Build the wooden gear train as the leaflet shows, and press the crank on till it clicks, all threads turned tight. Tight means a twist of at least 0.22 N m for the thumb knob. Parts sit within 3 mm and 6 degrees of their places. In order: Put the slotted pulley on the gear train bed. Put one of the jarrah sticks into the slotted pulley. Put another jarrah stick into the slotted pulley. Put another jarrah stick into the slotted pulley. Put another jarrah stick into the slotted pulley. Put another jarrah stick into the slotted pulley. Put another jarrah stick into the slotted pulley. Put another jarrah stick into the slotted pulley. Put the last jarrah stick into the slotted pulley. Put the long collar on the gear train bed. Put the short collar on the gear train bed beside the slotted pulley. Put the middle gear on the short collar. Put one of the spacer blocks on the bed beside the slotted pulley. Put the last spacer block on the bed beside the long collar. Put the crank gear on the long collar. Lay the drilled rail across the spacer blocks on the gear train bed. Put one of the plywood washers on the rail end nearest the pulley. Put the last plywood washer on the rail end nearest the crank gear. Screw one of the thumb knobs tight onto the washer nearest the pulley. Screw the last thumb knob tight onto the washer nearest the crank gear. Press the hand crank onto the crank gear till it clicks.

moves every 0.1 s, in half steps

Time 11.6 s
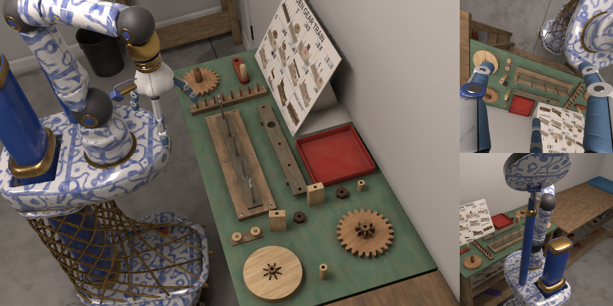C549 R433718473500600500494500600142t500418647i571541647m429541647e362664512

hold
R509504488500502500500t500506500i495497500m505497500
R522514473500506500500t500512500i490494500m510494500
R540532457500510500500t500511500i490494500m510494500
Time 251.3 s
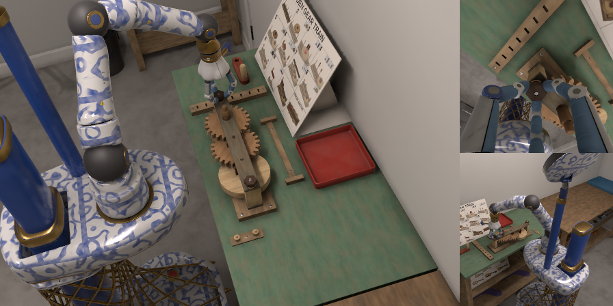C549 R455781552499600500541501409024t500480645i518510645m483510645e393679518

R500504500498616501500t500511495i485493492m514491493
R498504501498596501500t500504499i495497498m505497498
R500504500500570500500t500499500i500501500m499500500
R500504500500540500500i501500500m499500500
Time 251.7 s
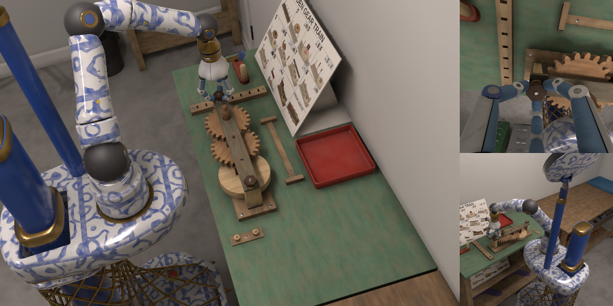C549 R455781552499600500480500402027t500478646i519510646m482511646e388683523

Rt500498500i501501500m498500500
Rt500498500i501501500m498501500
Rt500495500i504503500m496502500
Ri504503500m495502500
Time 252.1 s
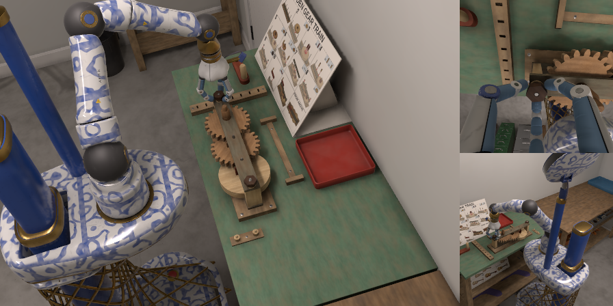C549 R455782552499600500477500403034t500474646i522512646m479513646e388684524

Rt500496501m496502501
R500500500500478500500i502501501
R500500500500448500500
R500498500500418500500
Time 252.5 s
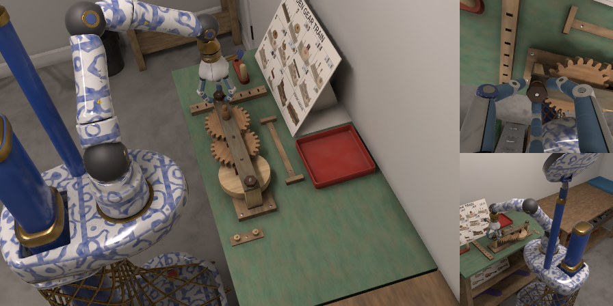C549 R455782552499600500502500400041t500471647i525514647m476514647e389683522

R502498499500396500500
R500498500502384499500m499500500e522480473
R500498500502382499500
R500498500500382500500
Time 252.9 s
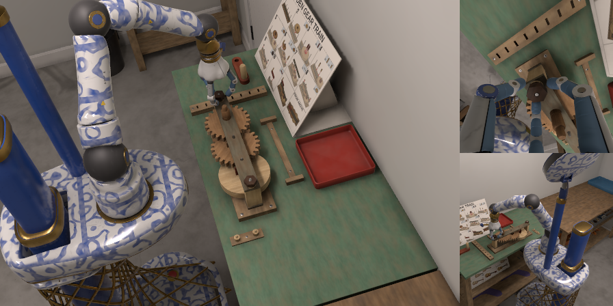C549 R455781552500600500575500434041t500471647i525514647m475514647e394678517

R502498499500382500500
R500498500500380500500
R499498498500382500500
R500498500500382500500e520494483
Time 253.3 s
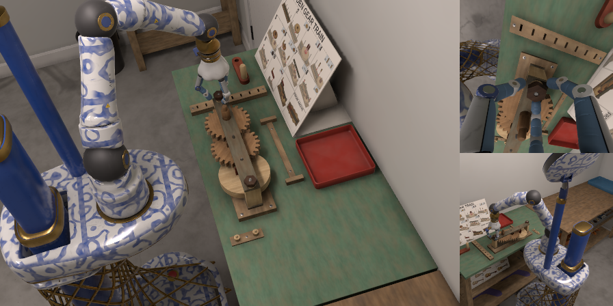C549 R455781552500600500599500514041t500471647i525514647m475514647e400675511

R500498500500380500500
R500500500500382500500
R502498499500382500500
R502498499498382501500
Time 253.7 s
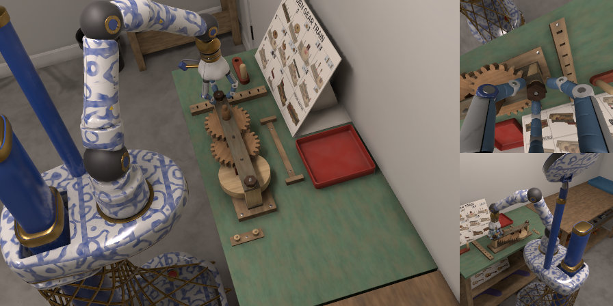C549 R455781552500600500553500585041t500471647i525514647m475514647e404674507

R500498500498380501500
R500500500500382500500e514496489
R500498500500382500500
R498498501500380500500
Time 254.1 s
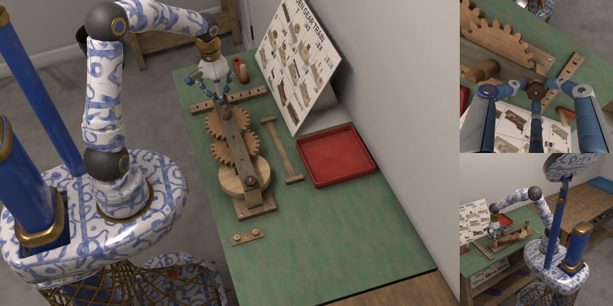C549 R455781552500600500470500595041t500471647i525514647m475514647e408673504

R500498500500380500500
R500500497500382500500
R499500498500382500500e512500489
R500498500500382500500
